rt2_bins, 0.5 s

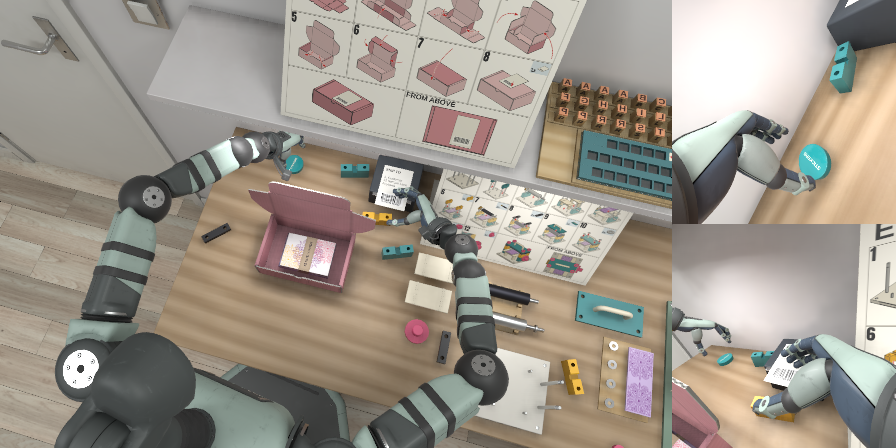R 636 -134 902, -13 86 -49, 99 14 0, 68, tips 13 -1 104, 18 80 106, 3 80 105, -11 80 102. L 698 167 851, 3 0 -100, -97 22 -3, 67, tips 13 1 104, 17 -77 108, 3 -80 105, -10 -81 102. Base. Camera 173 -190 1980, 32 15 -94, 38 -92 -1

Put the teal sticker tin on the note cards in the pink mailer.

0 128 128 128 128 128 128 42 128 128 128 128 128 128 128 128 128 128 128 128 126 131 97 128 128 128 42 128 128 128 128 129 128 128 128 128 128 128 128 128 128 128
